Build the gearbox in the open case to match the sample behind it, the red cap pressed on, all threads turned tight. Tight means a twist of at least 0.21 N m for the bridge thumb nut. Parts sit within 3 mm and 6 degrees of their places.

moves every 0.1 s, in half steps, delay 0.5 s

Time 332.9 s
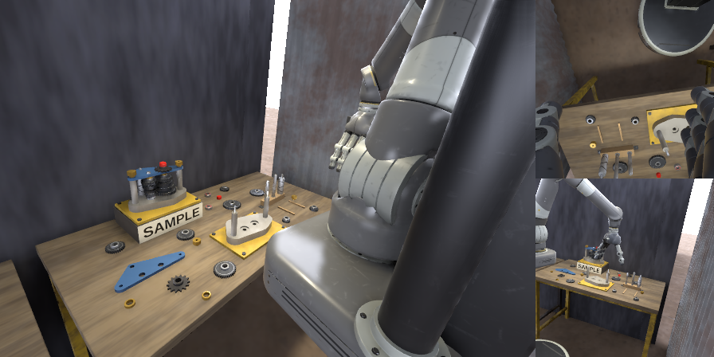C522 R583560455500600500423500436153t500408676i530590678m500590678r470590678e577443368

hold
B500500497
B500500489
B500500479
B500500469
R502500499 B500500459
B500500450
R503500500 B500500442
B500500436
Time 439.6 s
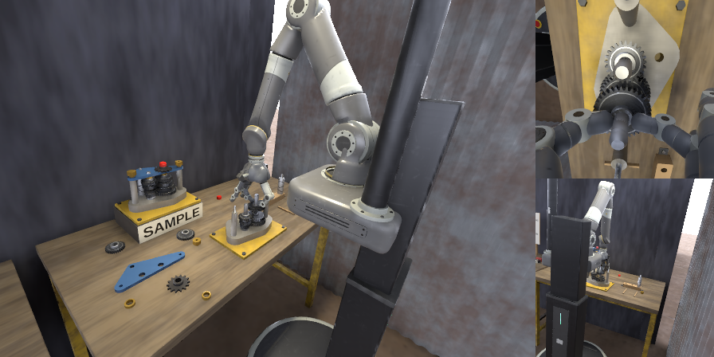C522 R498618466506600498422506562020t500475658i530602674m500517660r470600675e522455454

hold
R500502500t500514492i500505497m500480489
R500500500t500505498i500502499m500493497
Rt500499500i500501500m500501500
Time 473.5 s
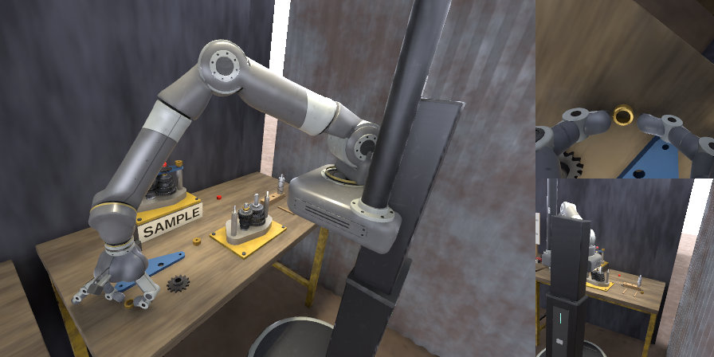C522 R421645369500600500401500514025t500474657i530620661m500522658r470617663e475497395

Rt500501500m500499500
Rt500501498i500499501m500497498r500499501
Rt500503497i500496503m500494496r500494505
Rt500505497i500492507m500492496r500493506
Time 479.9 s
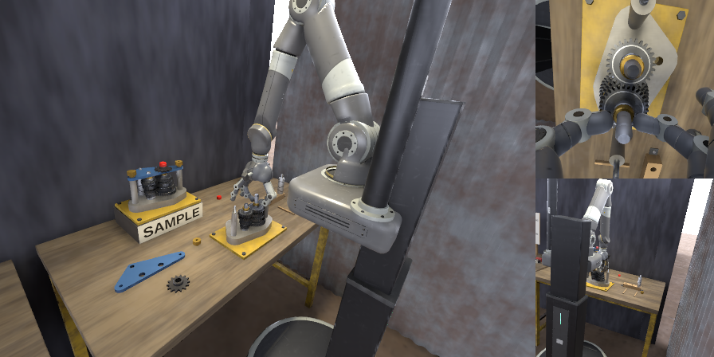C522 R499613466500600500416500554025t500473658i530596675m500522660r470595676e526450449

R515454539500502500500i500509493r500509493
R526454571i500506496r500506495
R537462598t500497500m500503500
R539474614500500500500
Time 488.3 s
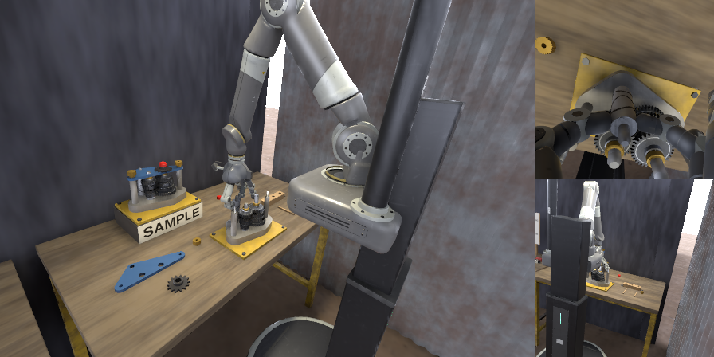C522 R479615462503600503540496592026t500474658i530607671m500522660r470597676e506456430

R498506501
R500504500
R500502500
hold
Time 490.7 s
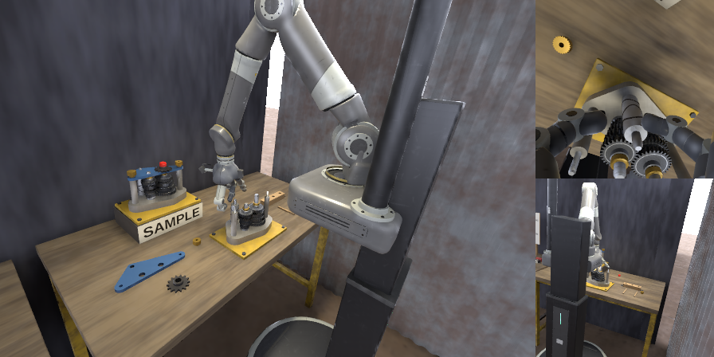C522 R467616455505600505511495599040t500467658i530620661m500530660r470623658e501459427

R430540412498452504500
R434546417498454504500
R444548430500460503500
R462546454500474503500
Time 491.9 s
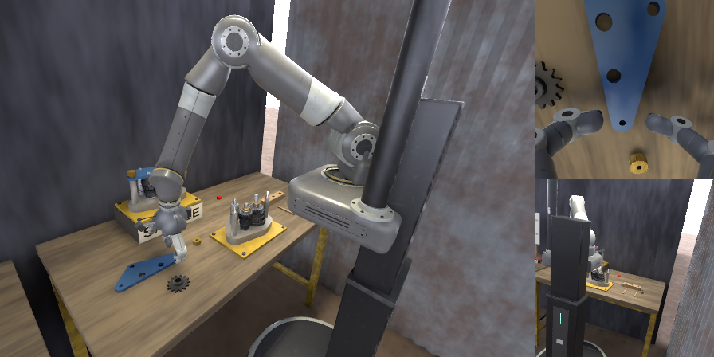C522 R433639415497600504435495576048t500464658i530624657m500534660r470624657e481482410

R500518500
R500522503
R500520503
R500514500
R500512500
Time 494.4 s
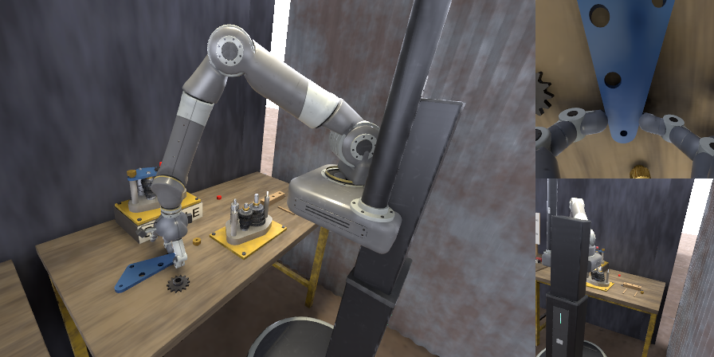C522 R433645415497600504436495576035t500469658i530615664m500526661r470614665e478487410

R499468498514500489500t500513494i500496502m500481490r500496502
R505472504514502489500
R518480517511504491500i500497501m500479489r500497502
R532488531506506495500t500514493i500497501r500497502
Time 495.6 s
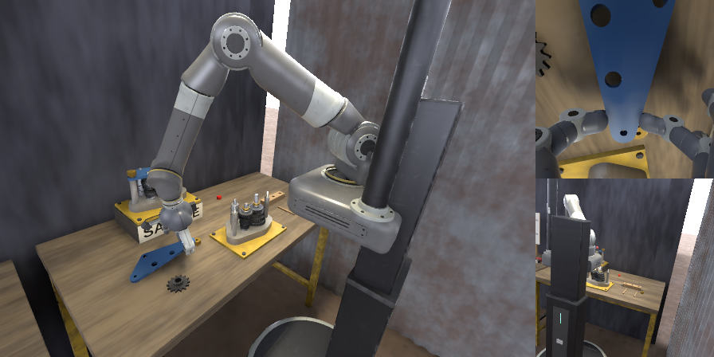C522 R443636424509598518440491579034t500469659i530600673m500526661r470601674e482481401

R513506513498502504500
R505510506496500505500
hold
R502500499498500501500
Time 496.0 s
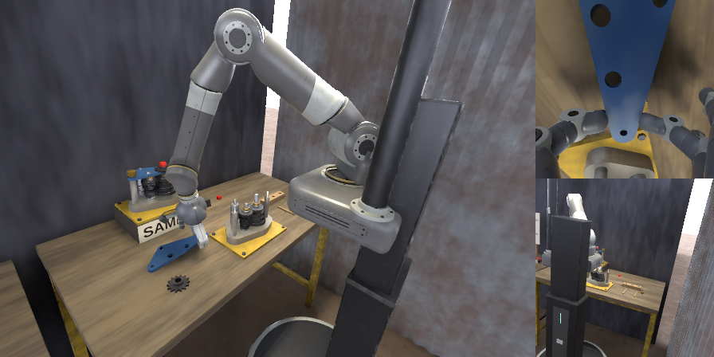C522 R452636434511598518445491583034t500469659i530597675m500526661r470598675e483479407

hold
hold
R498500501t500513495m500481492r500500501
Rt500506502i500499501m500486498r500499501
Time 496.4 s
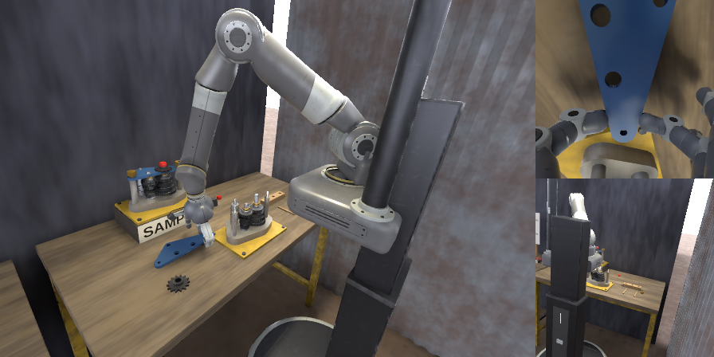C522 R454638436508598515446491584034t500469659i530595676m500526661r470595676e483478410

Rt500486517i500497502m500513516r500498502
Rt500459520i500496502m500544521r500496502
Rt500443513m500558516
Rt500451503m500547504r500497501
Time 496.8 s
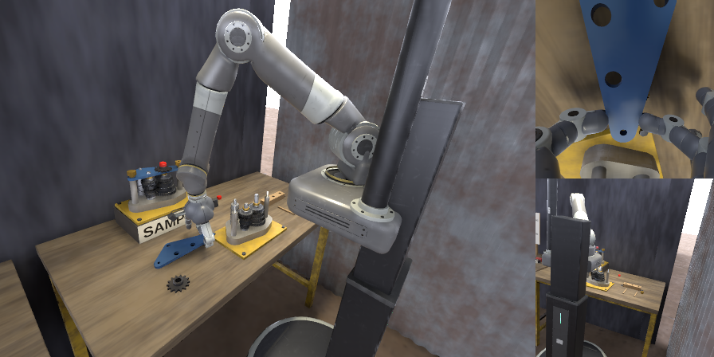C522 R454638436508599515446492584034t500469659i530595676m500526661r470595676e483478410

Rt500474497m500523497
Rt500488496m500514496
Rt500495498
hold
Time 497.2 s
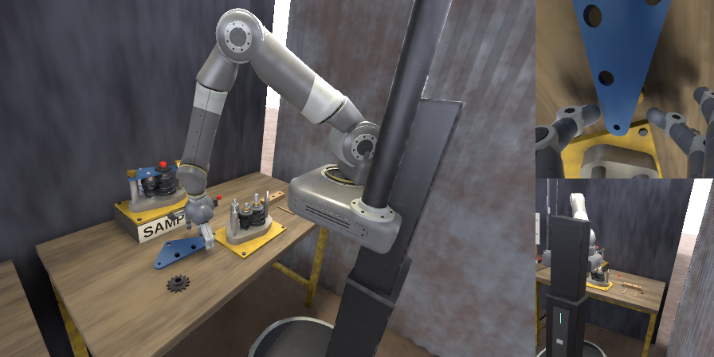C522 R454638436508599515446492584101t500437680i530592678m500561682r470592678e483478410

R499496498t500504499i500493500m500495499r500494499
R492486493t500512500i500487500m500488500r500488500
R481478489500498500500i500488500m500488500r500489500
R471480482499496498500t500510500i500489500m500488500r500489500
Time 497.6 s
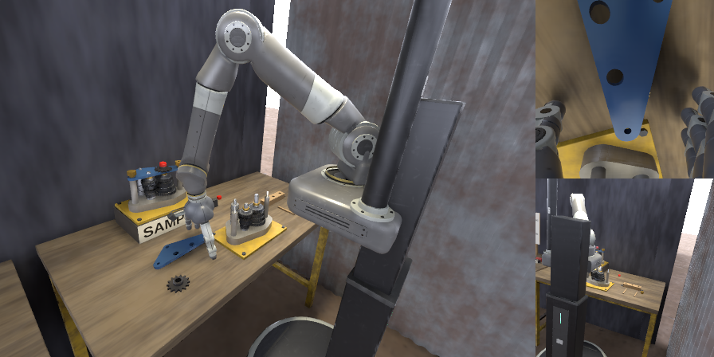C522 R454638436508599515446492584153t500410677i530591678m500588679r470590678e483478410

R463484478499494498500t500507500i500488500m500488500r500489500
R462488476497494500500t500507500i500488500m500488500r500489500
R463490475496494498500t500506499i500489500m500488500r500489500
R462490476498494497500t500506499i500495500m500495500r500490500
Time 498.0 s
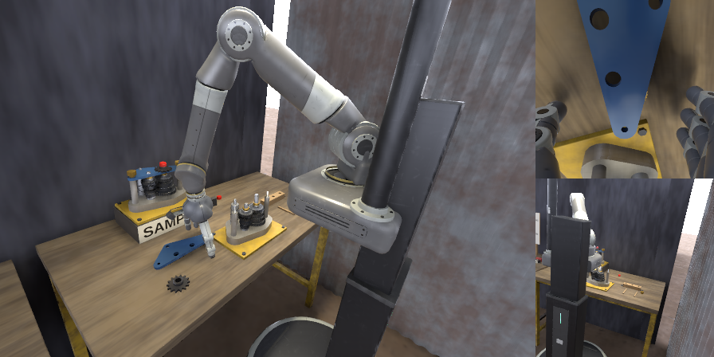C522 R452635434508599515446492583138t500418676i530580678m500579678r470580678e484477409

R461492475499494498500t500507499i500495500m500496500r500496500
R462496474497494500500t500508500i500496500m500498500r500497500
R466500476497494500500t500499500i500499500
R474508482499494498500t500506501i500495500m500494500r500494500
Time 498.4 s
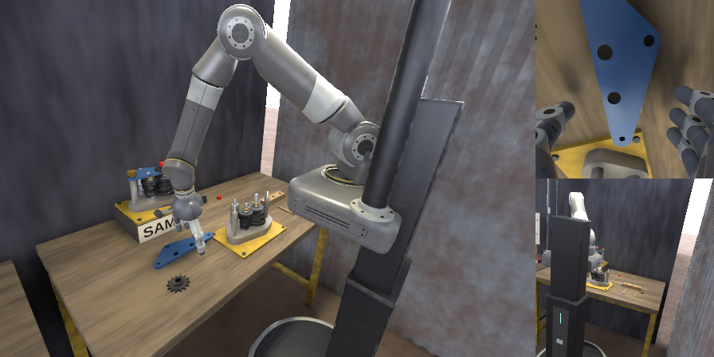C522 R444632429508599513442494581116t500426677i530566678m500565678r470567678e484477408

R483514485t500504500i500499500m500499500r500499500
R492508493500498500500t500508500i500497500m500497500r500498500
Rt500501500i500501500m500502500r500502500
Rt500501500
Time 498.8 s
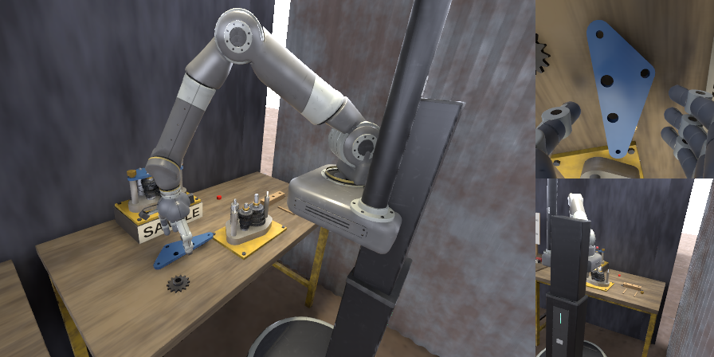C522 R435631424509599512438496578106t500432676i530562678m500561678r470562678e482480407

hold
R499504498498498501500i500499500m500499500
R499514498498494501500t500508500i500496500m500496500r500497500
R500522500497492500500t500502500i500499500m500499500r500501500
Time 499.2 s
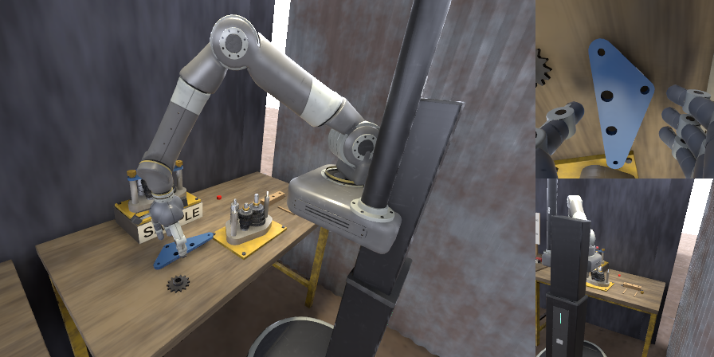C522 R433633422509599513436496577099t500437676i530560678m500558678r470559678e481482406

R500526500497494500500t500510500i500496500m500496500r500496500
R501524502t500501500i500498500m500499500
R504520502t500505500i500496500m500496500
R503514500t500496500i500499500m500501500r500500499
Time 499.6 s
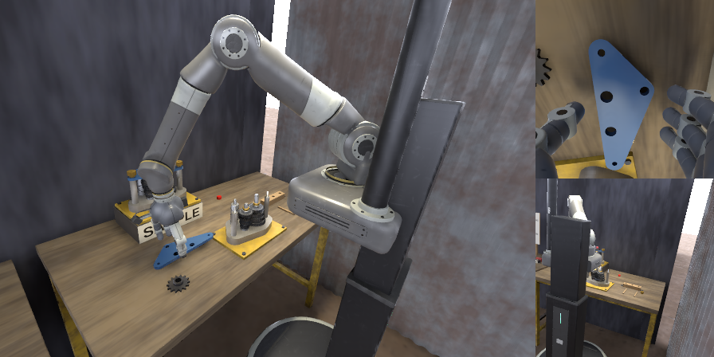C522 R433634422508599512435496576098t500437676i530559678m500559678r470560678e481483406

R500506500t500503500i500497500m500497500r500497500
Rt500498500i500501500m500501500r500500499
Rt500500499i500498500m500498500r500498500
Rt500503499i500495500m500495500r500495500
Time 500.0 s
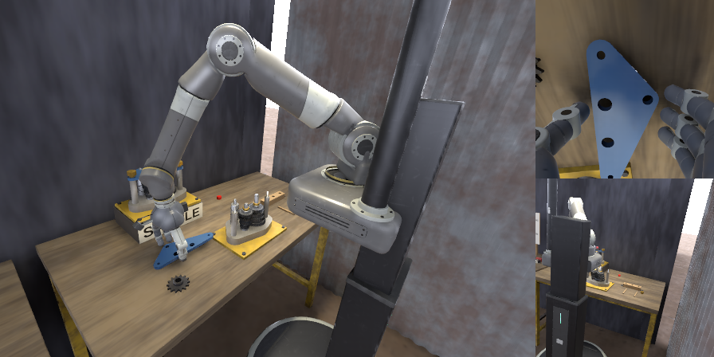C522 R433640422509599511433498574090t500443676i530556678m500556678r470557678e478487408

hold
Rt500505500i500495500m500495500r500495500
Rt500505500i500495500m500495500r500495500
Rt500505500i500495500m500495500r500495500
Rt500505500i500495500m500495500r500495500
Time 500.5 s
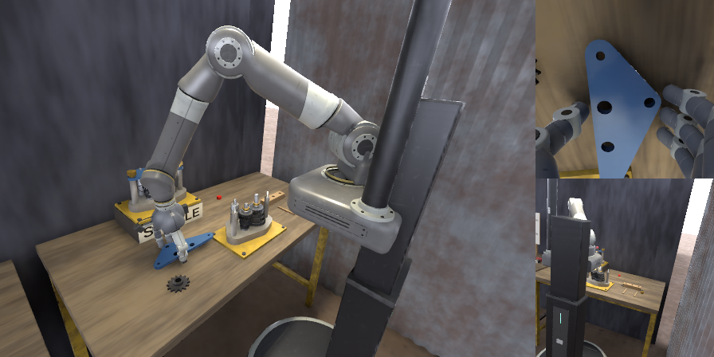C522 R433640422508599511433497574088t500443676i530554678m500554678r470555678e478487408

Rt500500501i500501500m500495500r500495500
Ri500501500m500500499r500495500
Rm500501500r500495500
Rm500501500r500495500
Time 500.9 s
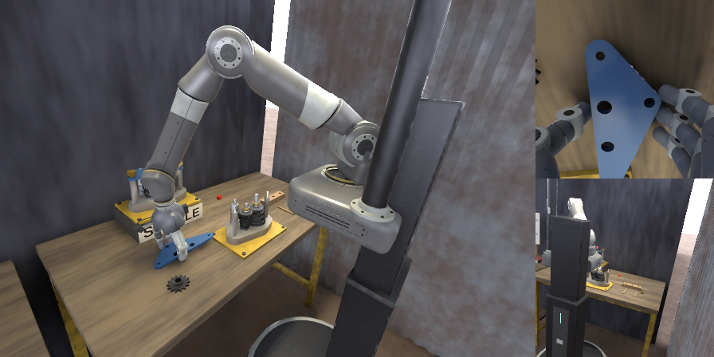C522 R433640422508599511433497574077t500448676i530549678m500548678r470549678e478487408

Rt500500499r500495500
Rr500495500
Rr500495500
Rr500495500
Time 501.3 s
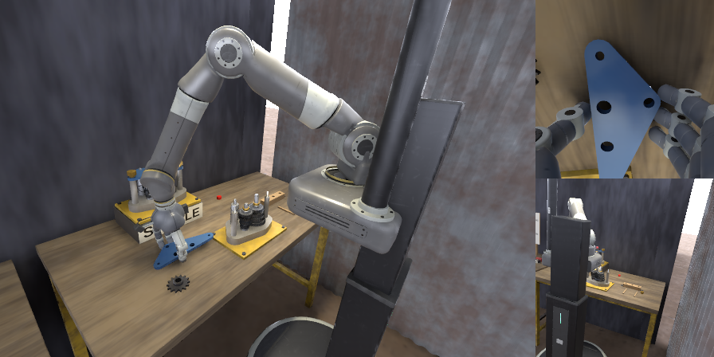C522 R433640422508599511433497574077t500447676i530549678m500547678r470543678e478487408

Rt500501500r500499500
Rt500512499i500494499m500494499r500495499
Rt500522497i500489499m500489499r500490498
Rt500527495i500486498m500486498r500486497
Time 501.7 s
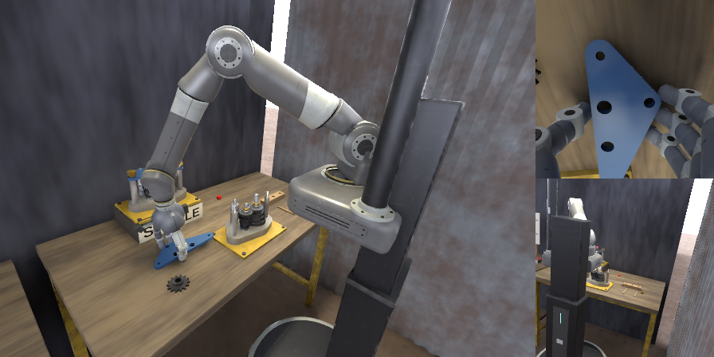C522 R433640422508599511433497574078t500447676i530549678m500548678r470538678e478487408

hold
Rt500527495i500485498m500485498r500484496
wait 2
R500492500m500485498
R501482502
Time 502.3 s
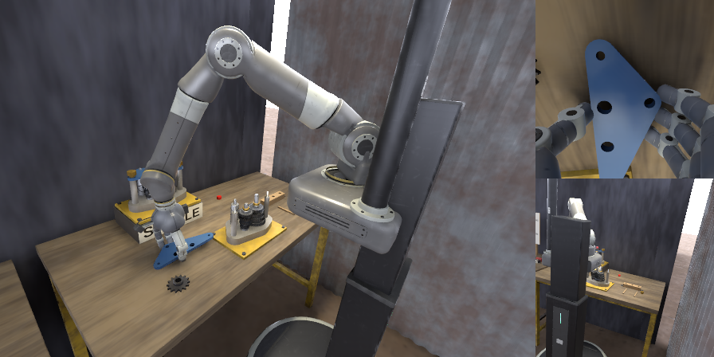C522 R433641422508599511433497574072t500450675i530547678m500546678r470536678e478487408

R506460505
R516440511
R530424520
R542420528498500501500e552426528
R548420533497500502500
R555424536497500502500
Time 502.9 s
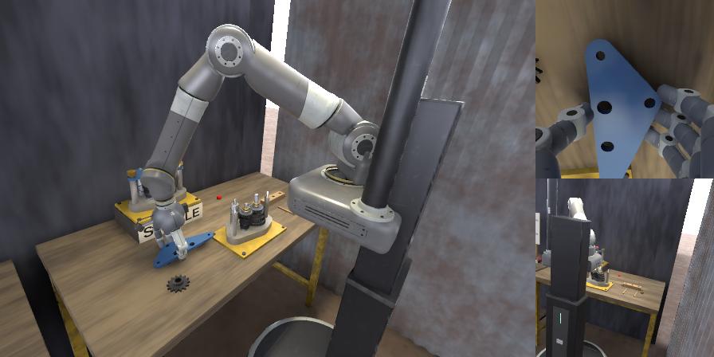C522 R434638422508599511433497574072t500450675i530547678m500546678r470536678e480484408

R558428539497500502500
R562432541495500504500
R565440546494498502500
R569450550496498501500
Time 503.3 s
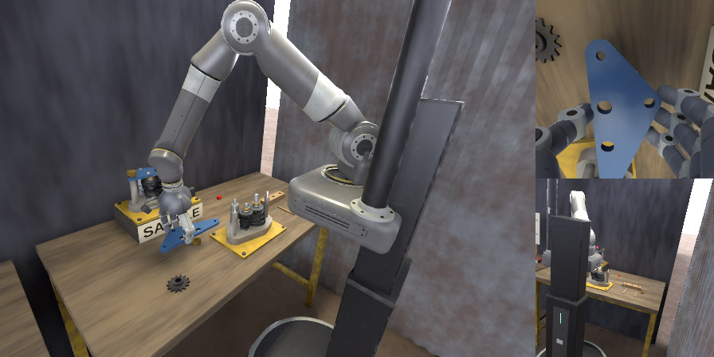C522 R441622427506599510433497574072t500450675i530547678m500546678r470536678e491468413

R571458554497496502500
R574464554495494504500
R577470557495494504500
R577476557496494501500
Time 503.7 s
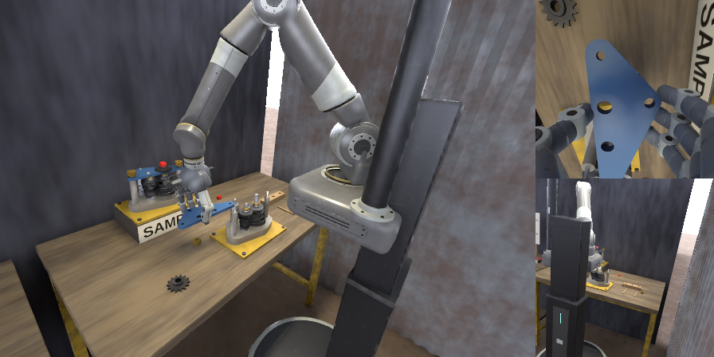C522 R454606436502600507432496574072t500450675i530547678m500546678r470536678e508453420

R571484554497494500500
R564492547498494501500
R543508533500496500500
R523520517
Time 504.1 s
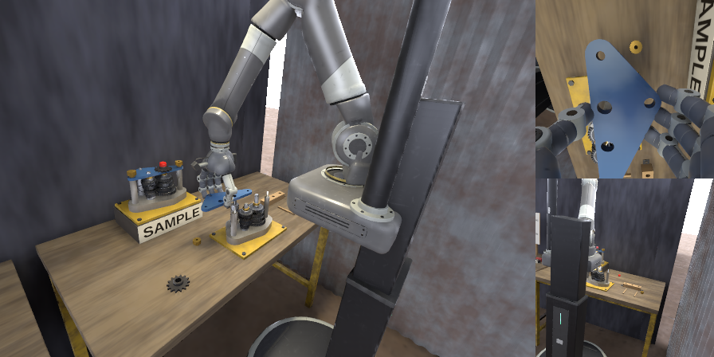C522 R470597447498600504430496571072t500450675i530547678m500546678r470536678e524445427

R508518507500500497500
hold
hold
hold
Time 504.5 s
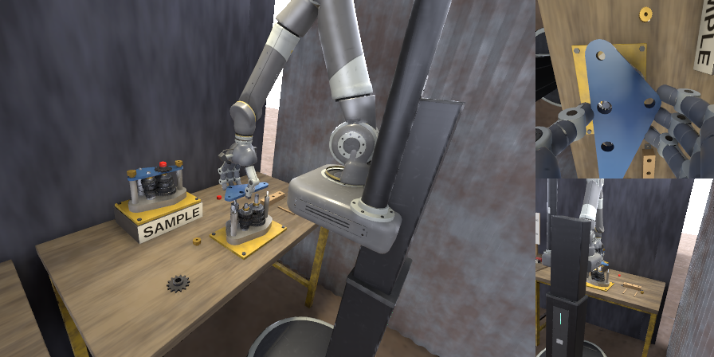C522 R485595458496600501426496568072t500450675i530547678m500546678r470536678e533442432

R500506500500500497500
R500512500501498494500
R498514501
R498512501
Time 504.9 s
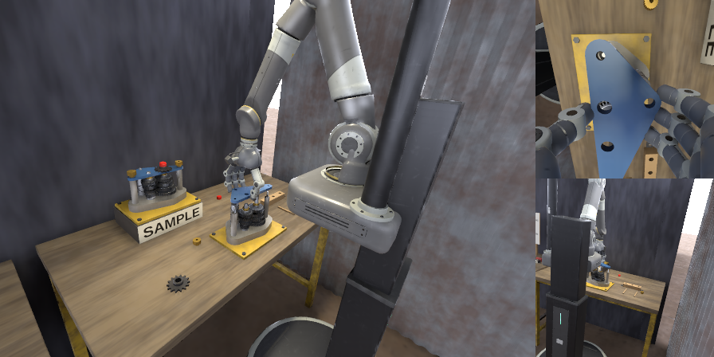C522 R487598460497600501426497567072t500450675i530547678m500546678r470536678e531443433

R500516500
R502520499
R500524500
R500528500
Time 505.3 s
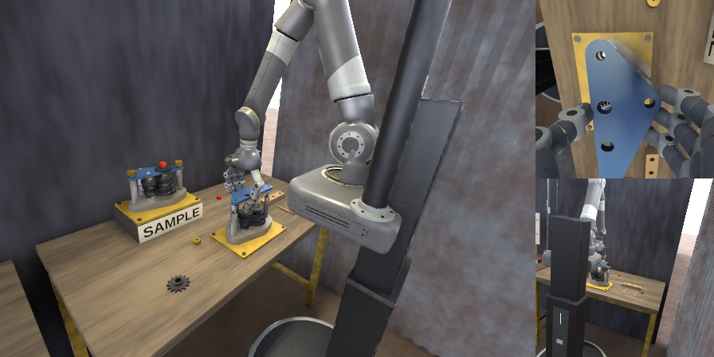C522 R487600460500600501425499567072t500450675i530547678m500546678r470536678e528445434

R500524500
R500516500
R500506500
R502500499
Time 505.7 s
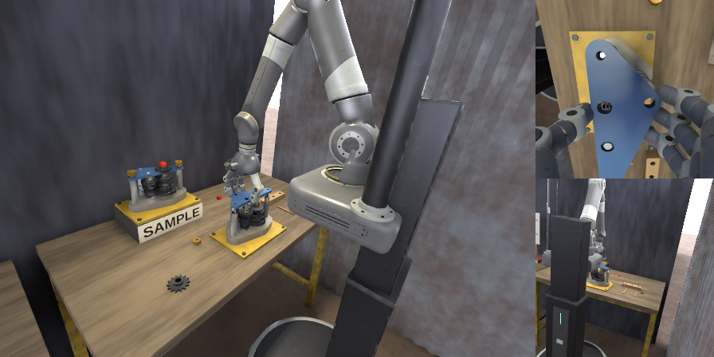C522 R487605460500600502425499567072t500450675i530547678m500546678r470536678e524447436

hold
hold
R500500500t500521497i500492499r500491499
Rt500513500i500500502m500493501r500500502
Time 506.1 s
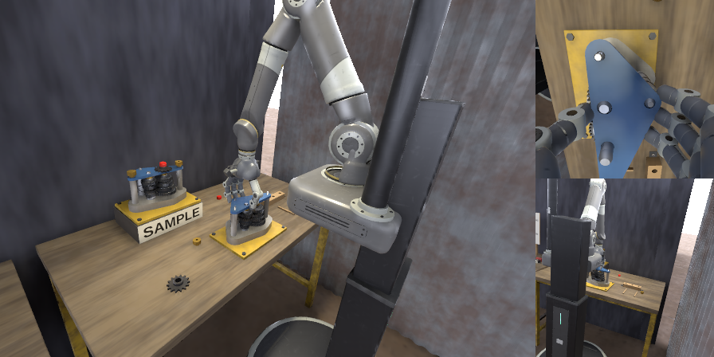C522 R487610460500600501425499567072t500450675i530547678m500546678r470536678e520449438

Rt500494506i500530502m500512505r500530505
Rt500471505i500555494m500533503r500564494
Rt500459500i500570478m500539499r500578480
R500502500t500463496m500528497r500560475
Ri500521487m500517496
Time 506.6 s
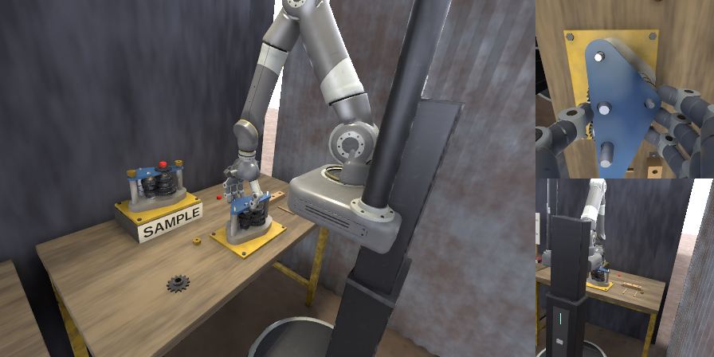C522 R487609460500600501425499567073t500450675i530548678m500546678r470537678e520449438

Ri500510492r500513490
Rt500497499
R500496500t500502499m500497499
R497482500500496500500t500510500m500489500
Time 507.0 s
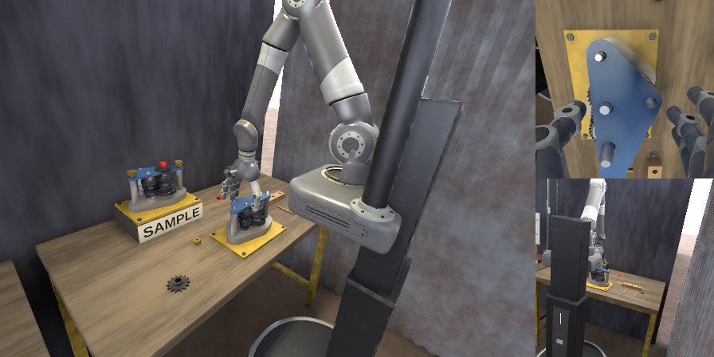C522 R487610460500600502425499567133t500423680i530608669m500579681r470604672e520449438

R492468496500488500500t500510499m500489500
R479466489500472500500t500510499m500489500
R464472482500458500500t500508499m500489499
R457482480499450498500t500507500m500489500
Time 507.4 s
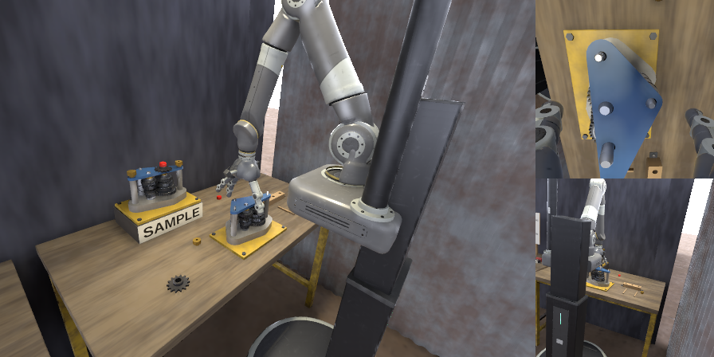C522 R487610460500600502425499567153t500409677i530624658m500590678r470625657e520449438

R456486478499446498500t500506500m500489500
R456488478499444498500t500507500m500488500
R455490477500444500500t500507500m500489500
R455492477498444501500t500508500m500489500
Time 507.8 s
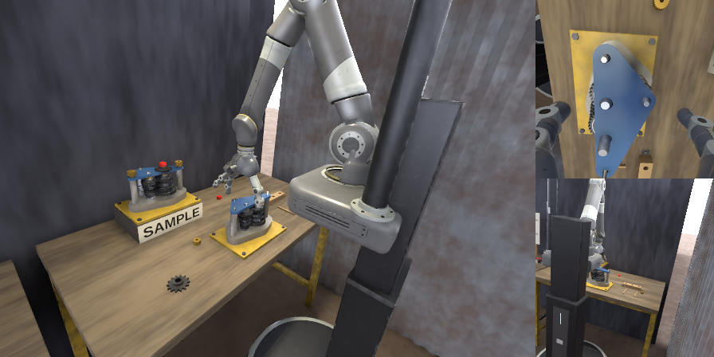C522 R484603458499600502416498554132t500421676i530625657m500576679r470625657e524446435

R456494478497444500500t500508500m500488500
R454498480500444500500t500509499m500488498
R453502478500442500500t500509499m500488493
R455508477500442500500t500509499m500488487
